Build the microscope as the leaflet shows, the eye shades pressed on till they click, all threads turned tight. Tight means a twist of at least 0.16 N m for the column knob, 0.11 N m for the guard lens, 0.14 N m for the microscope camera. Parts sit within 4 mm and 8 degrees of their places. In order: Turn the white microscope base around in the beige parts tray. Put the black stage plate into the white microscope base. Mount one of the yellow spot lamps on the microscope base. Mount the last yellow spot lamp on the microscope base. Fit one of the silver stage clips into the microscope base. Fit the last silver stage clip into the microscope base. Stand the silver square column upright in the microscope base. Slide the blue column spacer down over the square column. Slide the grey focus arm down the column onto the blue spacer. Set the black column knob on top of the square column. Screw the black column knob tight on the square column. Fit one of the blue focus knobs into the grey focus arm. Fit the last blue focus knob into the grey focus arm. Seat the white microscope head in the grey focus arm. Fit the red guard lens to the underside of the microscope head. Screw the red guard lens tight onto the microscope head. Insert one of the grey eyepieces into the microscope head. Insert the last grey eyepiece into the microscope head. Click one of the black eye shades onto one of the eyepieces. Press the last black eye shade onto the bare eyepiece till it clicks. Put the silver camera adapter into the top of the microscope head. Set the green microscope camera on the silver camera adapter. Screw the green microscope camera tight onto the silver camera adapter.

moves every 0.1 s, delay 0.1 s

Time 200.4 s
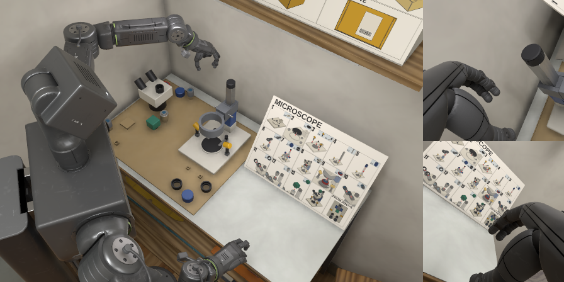C552 R516777366532591527570458558055t513506604i520573605m505573606r492534555l482532550e504715274 L496741527501600501405501467044t513489605i520432606m505432605r492466555l482467549e403689496

hold
R499503499e501503501 L499502499e501504500
R499510499e501511501 L499510499e501511500
R500520499e501520501 L499519499e501521500
R500528499e500527501 L500527499e501527500
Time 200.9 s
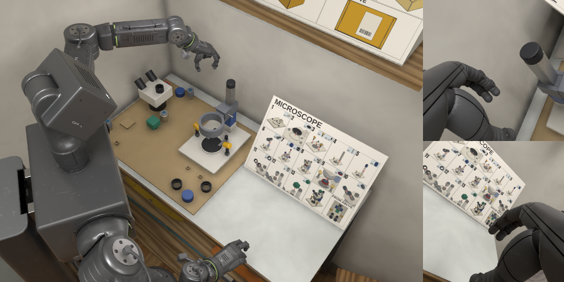C552 R516779366532591527570458558055t513506604i520573605m505573606r492534555l482532550e504716274 L496743527501600501405501468044t513489605i520432606m505432605r492466555l482467549e403690496

R500532499e500530502 L500531499e501529500
R499531499e499530501 L499531499e501529500
R499529499e500528501 L499528499e500529500
R499526499e500527500 L499525499e500528500
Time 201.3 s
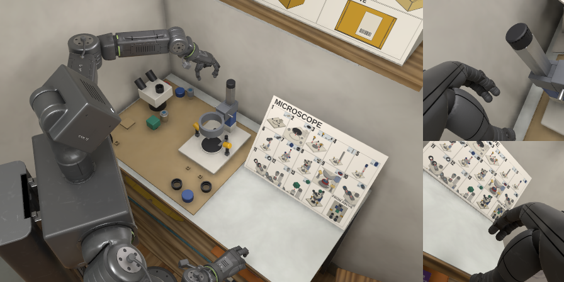C552 R516790366532591527570458558055t513506604i520573605m505573606r492534555l482532550e504725274 L496754527501600501405501467044t513489605i520432606m505432605r492466555l482467549e403700496

R499522499e501525499 L499521498e500527500
R499514499e501518499 L499513499e500520500
hold
hold
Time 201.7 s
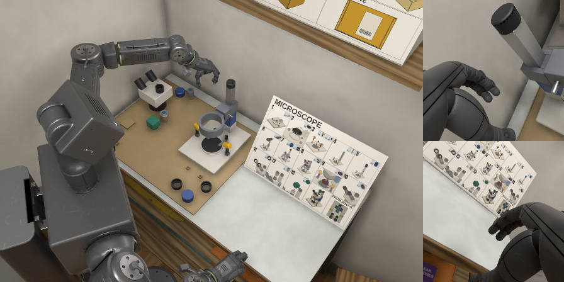C552 R516797366532591527570458558055t513506604i520573605m505573606r492534555l482532550e504734274 L496760527501600501405501467044t513489605i520432606m505432605r492466555l482467549e403709496

hold
hold
hold
L493511511503495502500t500504500i500496500m500496500
L485522523506488505500t500505500i500495500m500495500
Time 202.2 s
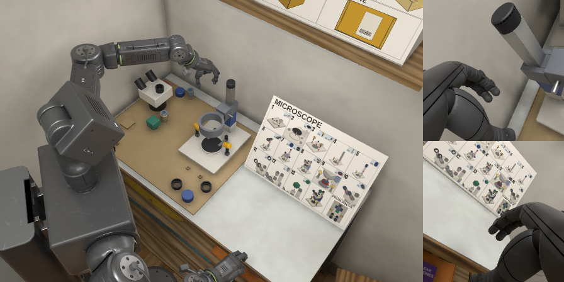C552 R516797366532591527570458558055t513506604i520573605m505573606r492534555l482532550e504734274 L496760527501600501405501467044t513489605i520432606m505432605r492466555l482467549e403709496

L477532537510480509500
L473536544512474512500
L473539547514470513500
L474540547515468514500
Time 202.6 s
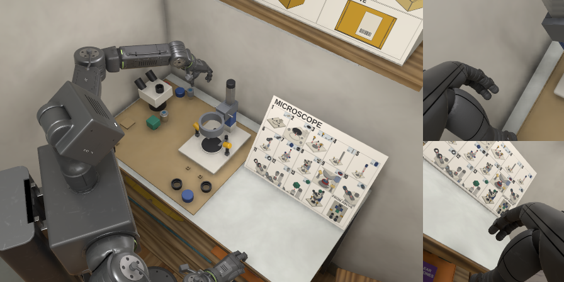C552 R516797366532591527570458558055t513506604i520573605m505573606r492534555l482532550e504734274 L488771540489599510416496446053t513494605i520427606m505428605r492466555l482467549e404712496

L474543545515467514500
L474545543515467515500
L474548538514470514500
L476549532512474512500
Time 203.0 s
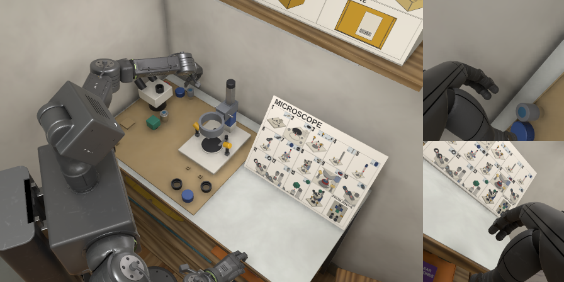C552 R516797366532591527570458558055t513506604i520573605m505573606r492534555l482532550e504734274 L479786556467593517443495418054t513494605i520427606m505427605r492466555l482467549e414722494

L479544522510481509500
L484535514507487506500
L489521506504493504500
hold
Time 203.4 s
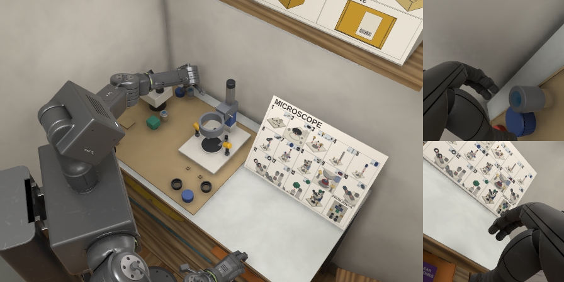C552 R516797366532591527570458558055t513506604i520573605m505573606r492534555l482532550e504734274 L472801564454587517463499407054t513494605i520427606m505427605r492466555l482467549e428733490

hold
hold
L500499499
hold
hold
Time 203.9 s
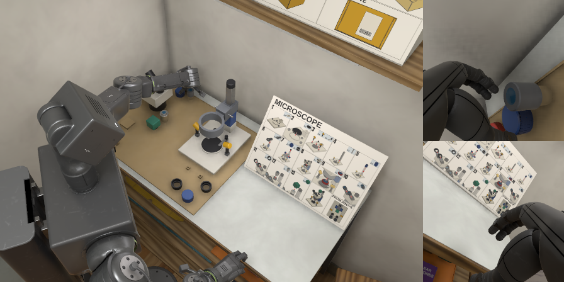C552 R516797366532591527570458558055t513506604i520573605m505573606r492534555l482532550e504734274 L471802565453586518464499407054t513494605i520427606m505427605r492466555l482467549e431735488

L494508501501499500500
L488517502
L486521503
L489517502
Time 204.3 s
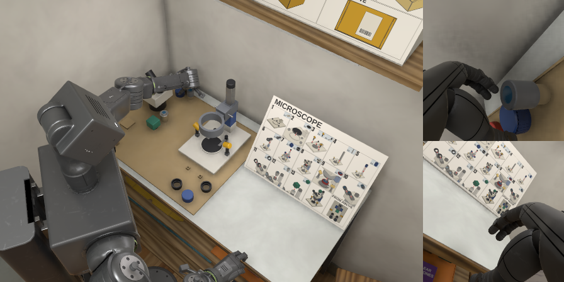C552 R516797366532591527570458558055t513506604i520573605m505573606r492534555l482532550e504734274 L470805565453586518465500406054t513494605i520427606m505427605r492466555l482467549e432736488

L493510501
hold
hold
Lt500497500i500501500m500503500
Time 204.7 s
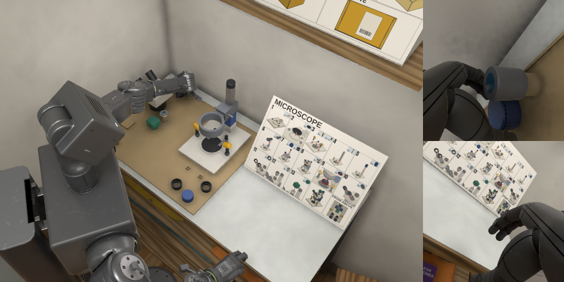C552 R516797366532591527570458558055t513506604i520573605m505573606r492534555l482532550e504734274 L467810566453586518465500406054t513494605i520427606m505427605r492466555l482467549e433738486

Lt500495500i500504500m500505500
Lm500505500
Lt500496500i500504500m500505500
L499499499500499499500t500496500i500504500m500505500
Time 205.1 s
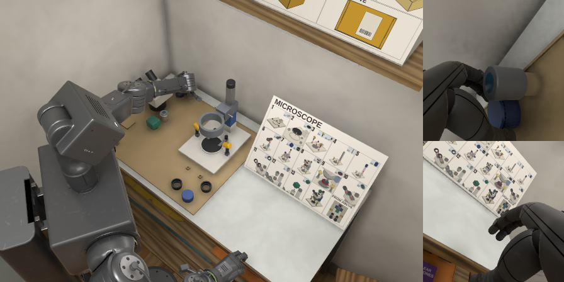C552 R516797366532591527570458558055t513506604i520573605m505573606r492534555l482532550e504734274 L467810566453586518465500406046t513490605i520431606m505432605r492466555l482467549e433738486

Lt500496500i500505500m500505500
Lt500496500i500505500m500505500
Lt500496500i500505500m500505500
Lt500501500i500506500m500500499
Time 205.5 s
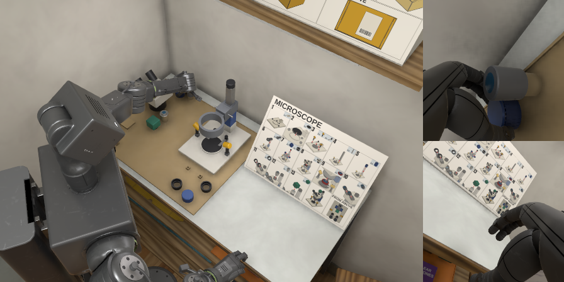C552 R516797366532591527570458558055t513506604i520573605m505573606r492534555l482532550e504734274 L467810566453587517466500406038t513487605i520436606m505437606r492466555l482467549e434738486

Li500506500m500499500
Lt500498499i500501499m500502499
Lt501485498i500505499m500507499r500500499
Lt502473493i499509497m500513496r500500497l500500498
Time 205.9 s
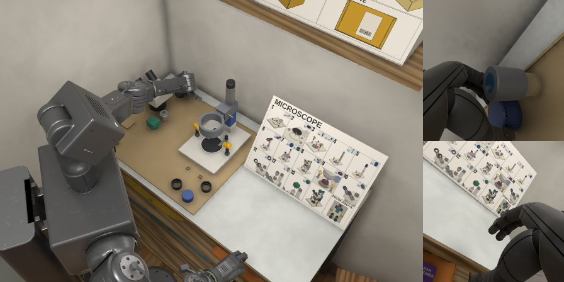C552 R516797366532591527570458558055t513506604i520573605m505573606r492534555l482532550e504734274 L467810566453587517466500406037t513488605i520439605m505437605r492466555l482467549e434738486

Lt503468490i498515496m500515495l501500498
Lt502470491
Li498516496m499516495r500500498l501499498
L500497499r500500498l500500498
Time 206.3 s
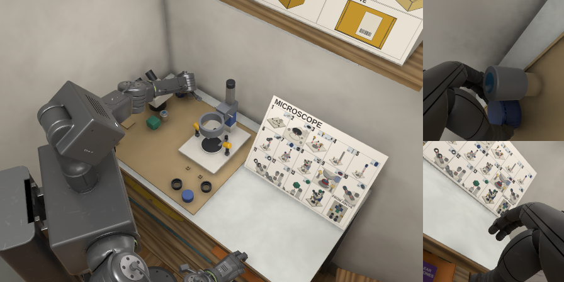C552 R516797366532591527570458558055t513506604i520573605m505573606r492534555l482532550e504734274 L467810566453587517466500406033t513484604i519439605m506438605r492466552l482467548e434738486

L500493499r500500498
L500487499t502470490r500500498l500500498
L499480499
L499477499i499515496r499500498l500499498
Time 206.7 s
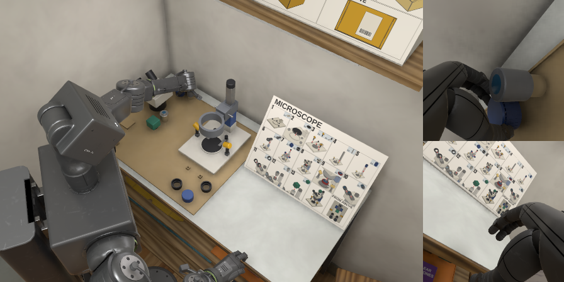C552 R516797366532591527570458558055t513506604i520573605m505573606r492534555l482532550e504734274 L467808566453587517466500406033t513485604i519439605m505439605r492466550l482466545e432738487

L499481499
hold
Lm500516494r500499499l500499499
hold
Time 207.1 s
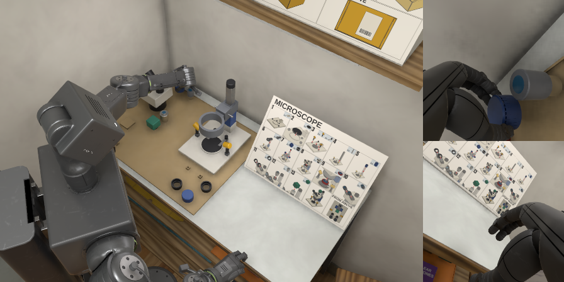C552 R516797366532591527570458558055t513506604i520573605m505573606r492534555l482532550e504734274 L467802566453587517466500406033t513484604i520439605m505438605r491466548l482466544e428735489

hold
hold
L504485508495501497500
L509472515488502492500r500499499
L517464508483504483500
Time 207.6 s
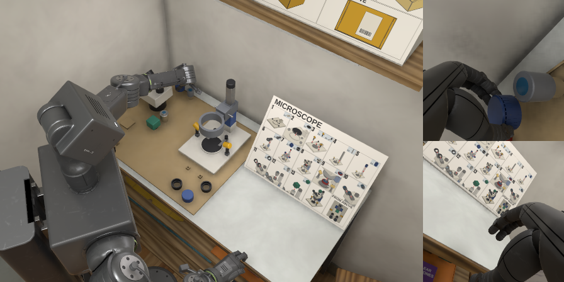C552 R516797366532591527570458558055t513506604i520573605m505573606r492534555l482532550e504734274 L468800568455588515465498406033t513484604i520439605m505438605r492465548l482465543e428734489

L523465493481506474500
L525470476482507468500e458483511
L524476465484507464500e447484509
R499499499 L522482456486507462500
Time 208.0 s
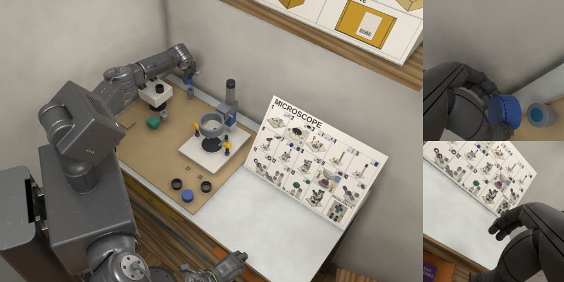C552 R516797366532591527570458558055t513506604i520573605m505573606r492534555l482532550e504734274 L477790565483598497457489410033t513484604i520439605m505438605r492464547l482465543e425728492

L522486451487507462500
L521489450488508462500
L520491450489508463500
L517493453491508465500
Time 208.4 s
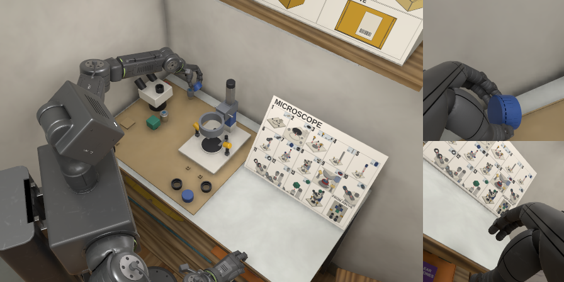C552 R516797366532591527570458558055t513506604i520573605m505573606r492534555l482532550e504734274 L486785549525595482446498416033t513484604i520439605m505438605r492464547l482465543e406722494

L515494456492507468500
L514494457493508469500
L514494457494508468500
L511492458495509466500
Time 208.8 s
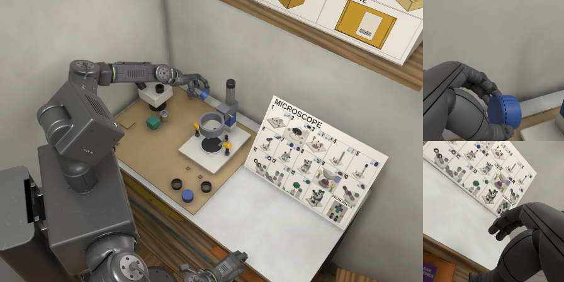C552 R516797366532591527570458558055t513506604i520573605m505573606r492534555l482532550e504734274 L493783533556577470440512421033t513484604i520439605m505438605r492464547l482465543e397722492

L508491459496509466500
L506491464498508470500
L506492471499507477500
L504495482499505486500
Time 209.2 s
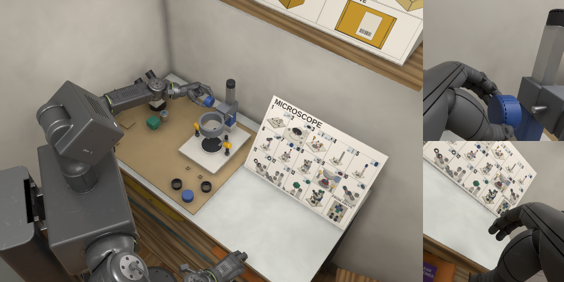C552 R516797366532591527570458558055t513506604i520573605m505573606r492534555l482532550e504734274 L496779521576551461441531426033t513484604i520439605m505438605r492464547l482465543e393748477

L502497491
hold
L499499498500500499500
hold
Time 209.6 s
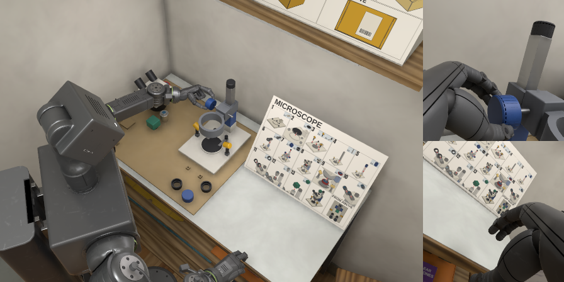C552 R516797366532591527570458558055t513506604i520573605m505573606r492534555l482532550e504734274 L498778518579544458441536428033t513484604i520439605m505438605r492464547l482465543e395755472

hold
L500499498
L502499498
L504500496499500499500
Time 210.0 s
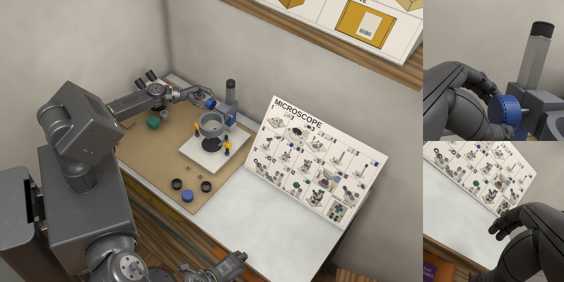C552 R516797366532591527570458558055t513506604i520573605m505573606r492534555l482532550e504734274 L498778517579544458441536428033t513484604i520439605m505438605r492464547l482465543e395756471

L505500496
L505500495
L504499495
L504499494
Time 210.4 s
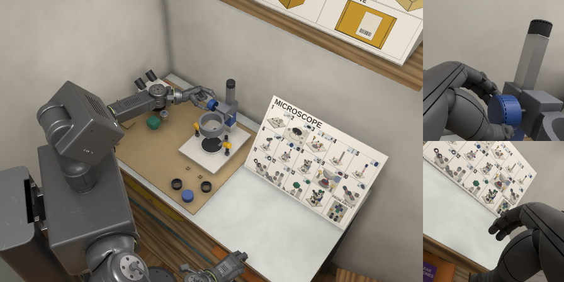C552 R516797366532591527570458558055t513506604i520573605m505573606r492534555l482532550e504734274 L500778516580543457442536427033t513484604i520439605m505438605r492464547l482465543e396756471

L504499494
L505499495
L505499495
L505499495
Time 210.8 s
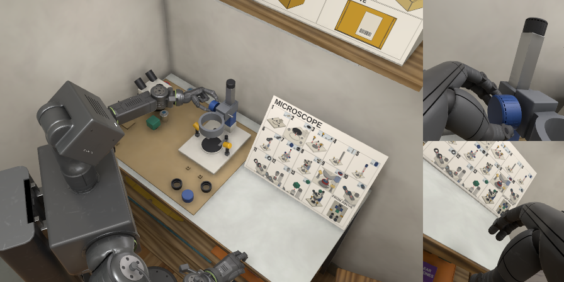C552 R516797366532591527570458558055t513506604i520573605m505573606r492534555l482532550e504734274 L501778514580543457442536427033t513484604i520439605m505438605r492464547l482465543e396757471

L505499494
L505499495
L505499495
L503499496
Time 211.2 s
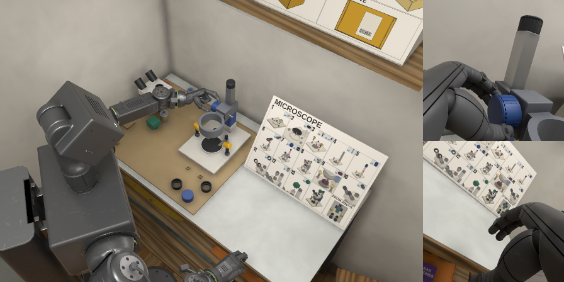C552 R516797366532591527570458558055t513506604i520573605m505573606r492534555l482532550e504734274 L503778513580543457442536427033t513485604i520439605m505438605r492464547l482465543e397757471

L502500497
L501500498
hold
hold
L500499499
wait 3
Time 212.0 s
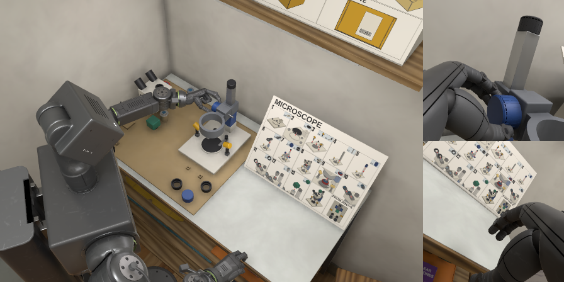C552 R516797366532591527570458558055t513506604i520573605m505573606r492534555l482532550e504734274 L504778513580543457442536427033t513485604i520440605m505439605r492464547l482465543e397757471

Lt501480495i499510498m500510497
Lt500495500i500502500m500502500
Lt500501500i500499500m500499500
Lt500501500i500498500m500499500
Lt500501500i500498500m500498500
Lt500501500i500497500m500498500
Lt501505500i500494500m500493500r500500501l500500501
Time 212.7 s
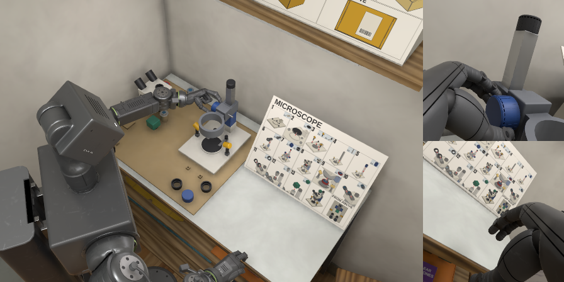C552 R516797366532591527570458558055t513506604i520573605m505573606r492534555l482532550e504734274 L504778512580543457442536427038t512488604i520437605m505437605r492464547l482465543e397757471

Lt501507500i500492500m500493500r500501505l500500503
Lt500505500r500501504l500501503
Lt500502500l501502505
Lr500502503l501502503
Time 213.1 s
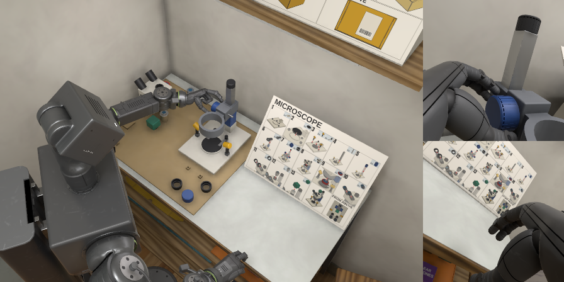C552 R516797366532591527570458558055t513506604i520573605m505573606r492534555l482532550e504734274 L504778512580543457442536427051t513494605i520430606m505430605r492465551l482465546e397757471

Lt500499500
L496498500r500501503l500500501
L488493504l500500502
L477489504501500500500
L463487494505498501500r500499501
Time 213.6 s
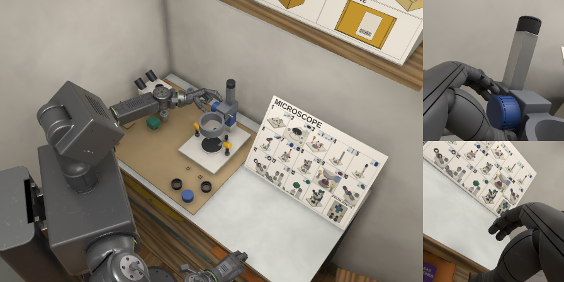C552 R516797366532591527570458558055t513506604i520573605m505573606r492534555l482532550e504734274 L503777513580543457442536427051t513493605i520429605m505429605r492467554l482467549e396757471

L454488477510496502500
L448490460518493503500
L450491450525491504500e437491453
L459494445531489505500e445491449
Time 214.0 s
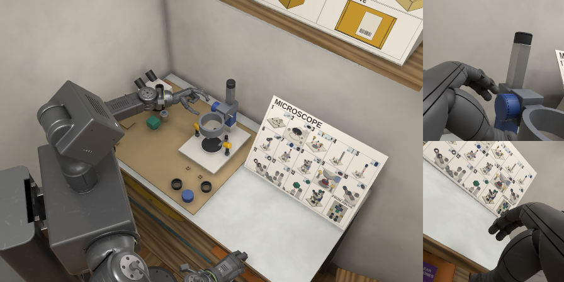C552 R516797366532591527570458558055t513506604i520573605m505573606r492534555l482532550e504734274 L489774508580549466444542429051t513493605i520429605m505429605r492466555l482467550e381754465

L472497445534488506500
L486501447535488506500
L495504449536489506500e483499469
L502507450535490506500e494509470
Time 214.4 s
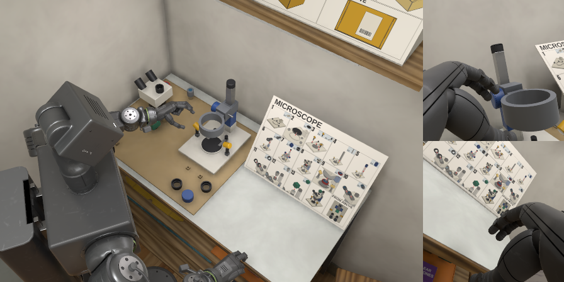C552 R516797366532591527570458558055t513506604i520573605m505573606r492534555l482532550e504734274 L477773491579562499449563442051t513493605i520429605m505429605r492466555l482467550e364750450

L505509453533491505500e502518466
L505509457528492504500
L504507465521495503500
L502505479
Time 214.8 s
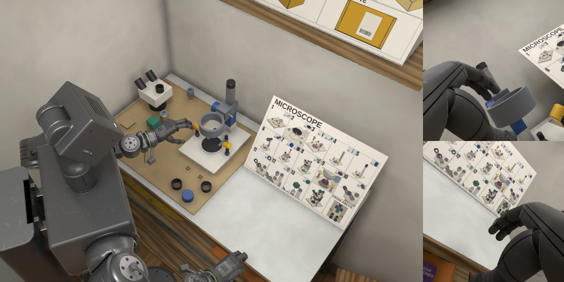C552 R516797366532591527570458558055t513506604i520573605m505573606r492534555l482532550e504734274 L478776476573560533451579465051t513493605i520429605m505429605r492466555l482467550e363754439

L500502491
L499501498501500500500
hold
hold
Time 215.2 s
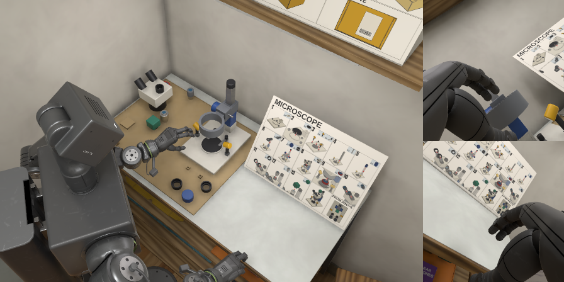C552 R516797366532591527570458558055t513506604i520573605m505573606r492534555l482532550e504734274 L478777471571558540450582472051t513493605i520429605m505429605r492466555l482467550e363756434

hold
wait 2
L500500501
L500501502
hold
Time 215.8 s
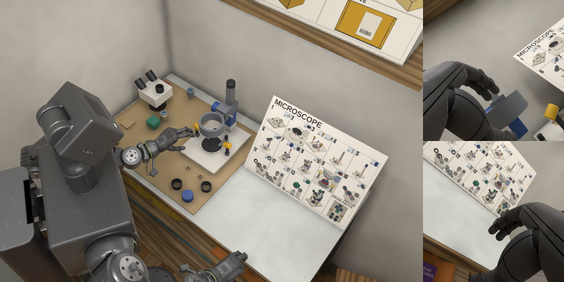C552 R516797366532591527570458558055t513506604i520573605m505573606r492534555l482532550e504734274 L478777471571557541450582472051t513493605i520429605m505429605r492466555l482467550e363756434

hold
hold
hold
B501500505
B502501516
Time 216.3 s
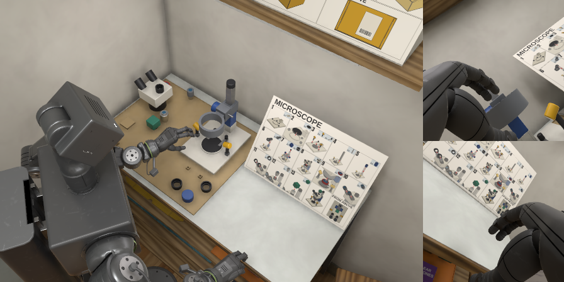C552 R516797366532591527570458558055t513506604i520573605m505573606r492534555l482532550e504734274 L478778471571557541450582472051t513493605i520429605m505429605r492466555l482467550e363756435

B503501532
B505502546
B507502559
B508503568
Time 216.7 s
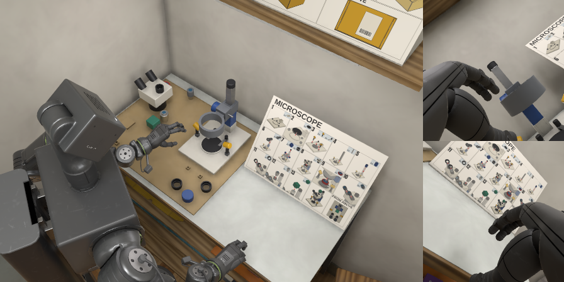C552 R516797376529591530564458565055t513506604i520573605m505573606r492534555l482532550e512734282 L469777478567557548453582467051t513493605i520429605m505429605r492466555l482467550e359756431

B508503574
B509503576
B509503576
B508503572
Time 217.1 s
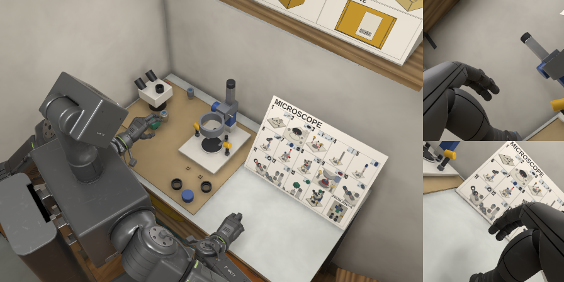C552 R515797400522591535549458577055t513506604i520573605m505573606r492534555l482532550e529734305 L446778489555557561461582458051t513493605i520429605m505429605r492466555l482467550e349756420

B507503564
B506502554
B505502542
B503501527
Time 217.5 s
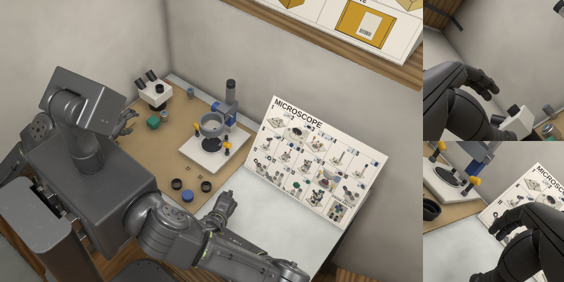C552 R509797418515591539535458584055t513506604i520573605m505573606r492534555l482532550e541734330 L426778494544557569469582452051t513493605i520429605m505429605r492466555l482467550e343756408

B502500511
hold
hold
hold
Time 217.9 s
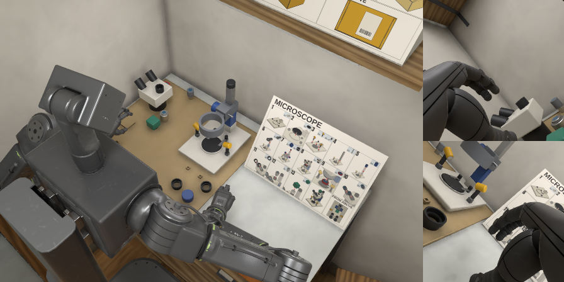C552 R508797422514591539532458585055t513506604i520573605m505573606r492534555l482532550e543734336 L423778494541557571471582451051t513493605i520429605m505429605r492466555l482467550e342756405

hold
hold
R481498509495501508500
R462498519490501517500
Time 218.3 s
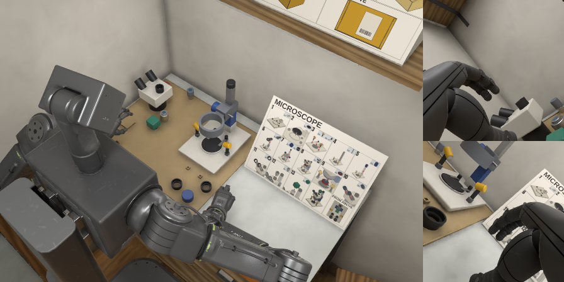C552 R508797422514591539532458585055t513506604i520573605m505573606r492534555l482532550e543734336 L423778494541557571471582451051t513493605i520429605m505429605r492466555l482467550e342756405

R444503529484499524500e498515554
R438509532480496526500e495513563
R444512529480494522500e493509560
R455511523483494517500e492505549
